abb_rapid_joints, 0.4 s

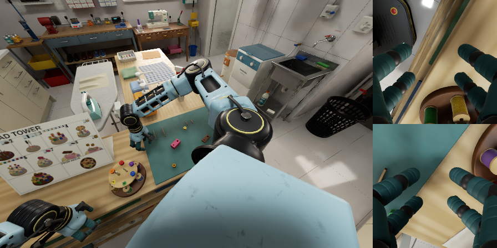R joints 85 54 -110 103 81 -67 -40, 454 -243 111, 1 0 -100, -2 100 0, 30, tips 19 -23 131, 19 23 131, -19 23 131, -19 -23 131. L joints 94 26 -128 100 -93 54 66, 424 107 77, -1 0 -100, 99 -14 -1, 48, tips 19 32 131, 19 -32 131, -19 -32 131, -19 32 131. Torso joints 888. Base. Head -60 50. Camera 93 -67 683, 32 -55 -77, -86 -51 0
T_ROB_R: MoveAbsJ [85.2,54.2,-109.8,102.8,81.3,-67.2,-40.3], vmax, fine, tool0;
T_ROB_R: g_MoveTo 30.0;
T_ROB_R: Set_thumb [18.7,-23.1,131.0];
T_ROB_R: Set_index [18.6,23.1,131.4];
T_ROB_R: Set_middle [-18.6,22.7,131.0];
T_ROB_R: Set_ring [-18.6,-22.5,130.8];
T_ROB_L: MoveAbsJ [94.1,26.1,-127.7,100.3,-92.7,54.0,65.5], vmax, fine, tool0;
T_ROB_L: g_MoveTo 48.1;
T_ROB_L: Set_thumb [18.6,32.0,131.2];
T_ROB_L: Set_index [18.6,-32.3,131.0];
T_ROB_L: Set_middle [-18.6,-31.6,131.1];
T_ROB_L: Set_ring [-18.6,31.9,131.0];
Set_torso [888.5];
Set_base [0.0,0.0,0.0];
Set_head [-59.7,50.5];

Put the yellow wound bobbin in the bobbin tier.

T_ROB_R: MoveAbsJ [84.3,69.9,-114.2,103.5,80.0,-61.7,-67.9], vmax, fine, tool0;
T_ROB_R: Set_thumb [18.7,-23.6,131.0];
T_ROB_R: Set_index [18.6,22.9,131.4];
T_ROB_R: Set_middle [-18.6,22.8,131.0];
T_ROB_R: Set_ring [-18.6,-22.0,131.3];
T_ROB_L: MoveAbsJ [94.0,26.0,-127.7,100.2,-92.7,54.0,65.5], vmax, fine, tool0;
T_ROB_L: g_MoveTo 47.9;
T_ROB_L: Set_thumb [18.6,32.1,131.2];
T_ROB_L: Set_index [18.6,-32.4,131.3];
T_ROB_L: Set_middle [-18.6,-31.7,131.4];
T_ROB_L: Set_ring [-18.6,32.5,131.1];
Set_head [-59.6,50.5];
